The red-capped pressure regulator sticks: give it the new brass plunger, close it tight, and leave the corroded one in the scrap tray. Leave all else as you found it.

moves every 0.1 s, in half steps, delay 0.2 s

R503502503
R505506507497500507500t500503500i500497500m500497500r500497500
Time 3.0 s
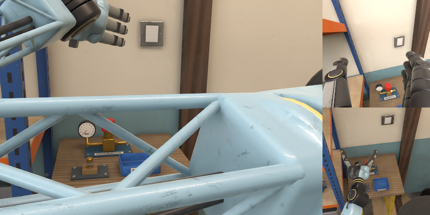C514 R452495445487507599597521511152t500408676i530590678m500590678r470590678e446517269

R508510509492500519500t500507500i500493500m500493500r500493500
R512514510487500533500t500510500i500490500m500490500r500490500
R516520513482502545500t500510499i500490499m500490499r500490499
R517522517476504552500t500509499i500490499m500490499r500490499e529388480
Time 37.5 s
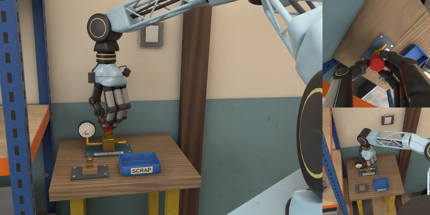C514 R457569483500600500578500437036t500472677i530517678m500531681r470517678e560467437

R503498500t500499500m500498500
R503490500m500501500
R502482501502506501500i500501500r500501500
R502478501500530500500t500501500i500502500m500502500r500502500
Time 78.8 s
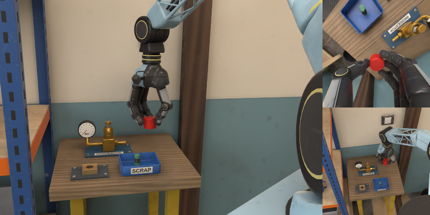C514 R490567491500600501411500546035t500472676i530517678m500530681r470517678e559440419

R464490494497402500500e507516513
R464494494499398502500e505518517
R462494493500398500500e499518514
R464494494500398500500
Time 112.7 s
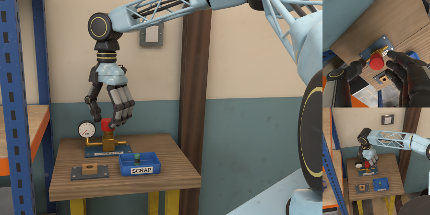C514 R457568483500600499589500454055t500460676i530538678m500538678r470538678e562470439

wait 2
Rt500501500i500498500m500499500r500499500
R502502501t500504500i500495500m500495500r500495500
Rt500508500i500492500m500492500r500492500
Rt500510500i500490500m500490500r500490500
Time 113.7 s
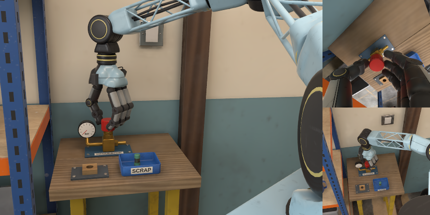C514 R457569483500600499589500454038t500469676i530527678m500530679r470527678e562471439

Rt500510497i500497499m500491498r500497499
Rt500522493i500492497m500486497r500492497
R502502501500502500500t500531488i500487495m500482496r500488495
R502502501500528500500m500481495
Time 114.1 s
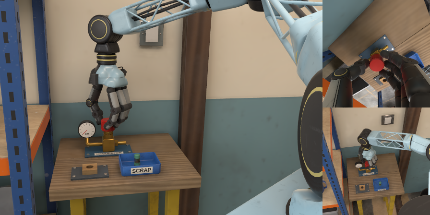C514 R457569483500600500589500454035t500472676i530517677m500531678r470518677e562471439

R504502501500564500500t500528488m500479494
R504502498500586500500i500498499m500477493e470464483
R504502498501592498500
R504502498500592500500t500526489i500501500
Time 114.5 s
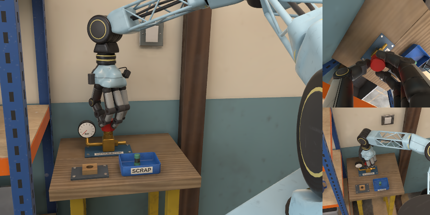C514 R457570484500600500566500425034t500474676i530507674m500532679r470509673e560467437

R503502497500594500500e465462480
R503502497500594500500
R501502496500594500500
R499502494501596498500e459460475
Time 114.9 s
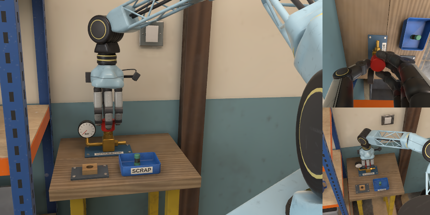C514 R457570484500600499514499401034t500474675i530508673m500532679r470509673e557463435

R498502496500596500500
R498502496500596500500
R495502496500594500500
R495502496501594498500
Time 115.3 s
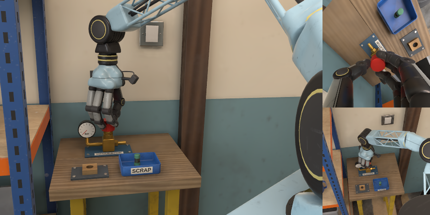C514 R458570484500600499442499419034t500475675i530508673m500532679r470509673e551455430

R494502498501596498500e451466471
R493502499501598498500
R493502499500598500500
R492502501500598500500
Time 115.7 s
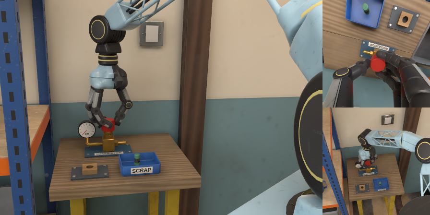C514 R458570483500600499403500474034t500474675i530508673m500532678r470508673e545450426

R490502502501600498500e447472470
R492502504501600498500
R492502504501600498500
R492502507500600500500
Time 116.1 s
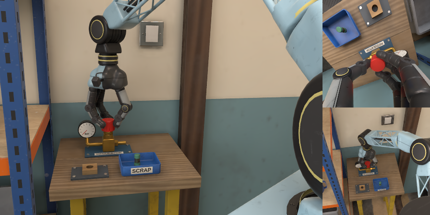C514 R458570483500600499406500535034t500474676i530508673m500532678r470508673e540446422

R492502507500600500500
R494502508501600498500e448482469
R495502509501600498500
R495502509500600500500
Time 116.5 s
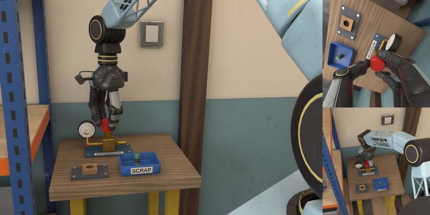C514 R458570482500600499451500587034t500474676i530508673m500532678r470508673e533442417

R497502510500598500500
R497502510500600500500i500499500
R500502510501600498500
R500502510501600498500e453492470
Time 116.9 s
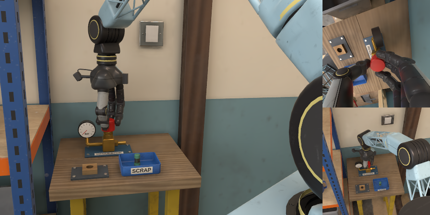C514 R457570482500600500519500598034t500474676i530508673m500532678r470508673e526439413

R502502510500600500500e456494472
R504502508500600500500e454492471
R504502508500592500500e453492470
R505502507500572500500
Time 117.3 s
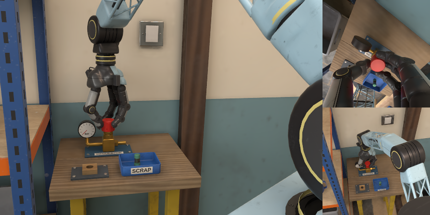C514 R457570482500600500584500555034t500475675i530507673m500532678r470508673e516438407

R506502505500552500500
R506502505500544500500t500524490m500477494
R506502505500542500500
R507502503500542500500
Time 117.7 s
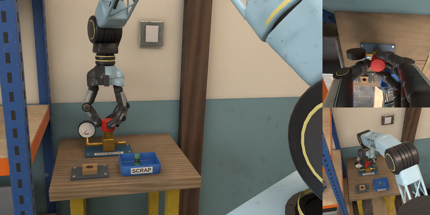C514 R456570483500600500598500519034t500475675i530507673m500532678r470508673e512438405

R507502503500540500500
R507502503500540500500
R507502503500542500500
R509502502500542500500
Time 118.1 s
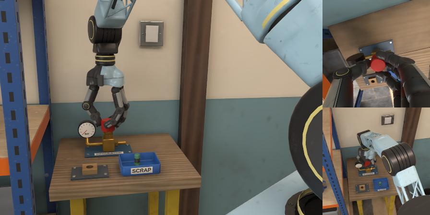C514 R456570483500600500599500490034t500475675i530507673m500532679r470508673e509438403

R507502501500542500500
R507502501499542502500
R507502501499542502500e482494481
R507502501500542500500
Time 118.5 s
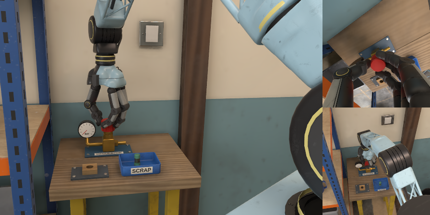C514 R456570483500600500591500459034t500475675i530507673m500532679r470508673e505438401

R506502499500540500500
R507502498500532500500
R507502498500522500500
R507502498500518500500
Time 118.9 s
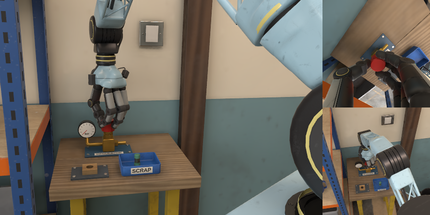C514 R457570484500600500579500439034t500475675i530507673m500533679r470508673e504438400

R502502501500496500500
hold
hold
hold
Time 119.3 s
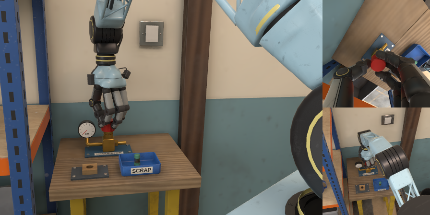C514 R457570484500600500578499438034t500475675i530507673m500533679r470508673e502439400

hold
Rt500488500i500513504m500503499r500510502
Rt500483499m500504498r500510501
Rt500484499i500514504m500505497r500510501
Rt500490500i500506501m500504499r500504501
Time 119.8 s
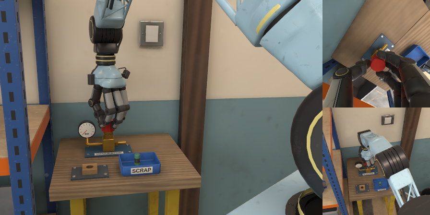C514 R457570484501600500578499437039t500471675i530513676m500534678r470513674e503439400

Rt500500501i500499500m500500501r500500502
R502502501t500505501i500496500m500498502r500498502
Rm500497501r500498502
hold
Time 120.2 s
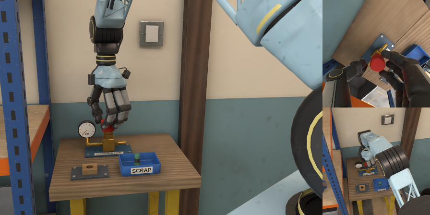C514 R457570483500600500578500437052t500462676i530519678m500537678r470518676e503439400

Ri500499500r500499501
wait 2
R502492501i500515500m500497500r500515500
R503482500t500497500i500519500m500501500r500519500
R503470500t500494500i500519500m500505500r500519500
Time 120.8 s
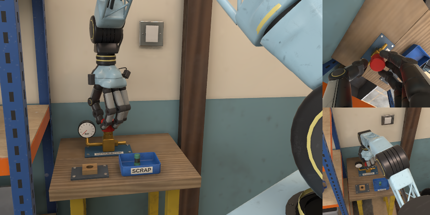C514 R457570483500600500578500437047t500465676i530518678m500535678r470517678e503438399

R504464498502498501500t500490500i500515500m500509500r500515500
R510450490508488506500t500489500i500512500m500510500r500513500
R519438477518478509500t500488500i500512500m500511500r500512500
R525438466530466514500t500491500m500509500r500509500e537412399
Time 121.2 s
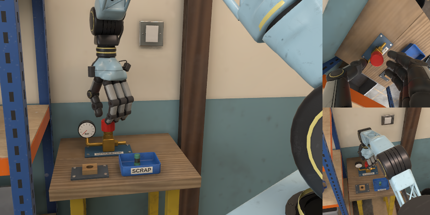C514 R457563483499600501579501438059t500458676i530540678m500540678r470540678e504435397

R524446460537460514500t500494500e533414385
R526454462538458513500e536424388
R526458464538460510500e546436404
R525466472533468506500
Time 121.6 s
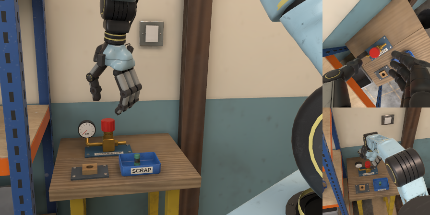C514 R462549475485596524591523466079t500448676i530550678m500550678r470550678e516416377

R518474478526476506500
R513484484517482504500
R509492492512490502500
R505498497506494499500
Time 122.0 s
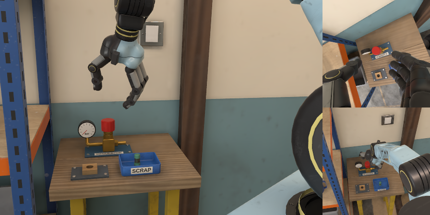C514 R465543471476589538594531488080t500448676i530550678m500551678r470550678e526409368

hold
R502504504500500500500
hold
hold
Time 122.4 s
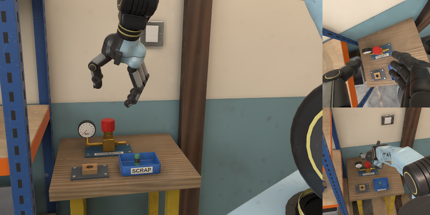C514 R466541469474588541595531493080t500448676i530550678m500551678r470550678e529408366

hold
hold
R505504504
R505506504
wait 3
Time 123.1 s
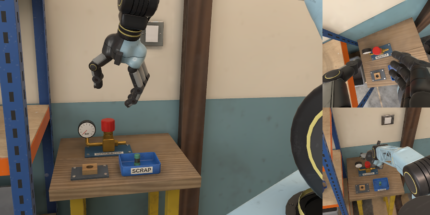C514 R466541470474587541595531493080t500448676i530550678m500551678r470550678e529408366

hold
hold
hold
hold
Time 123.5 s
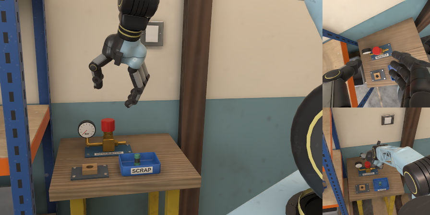C514 R466542470474588541595531493080t500448676i530550678m500551678r470550678e529408366

hold
hold
hold
hold
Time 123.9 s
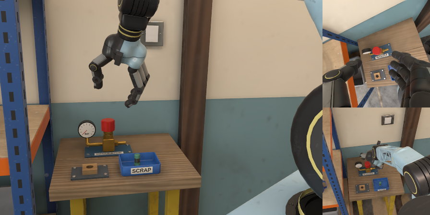C514 R466542470474588541595531493080t500448676i530550678m500551678r470550678e529408366

done
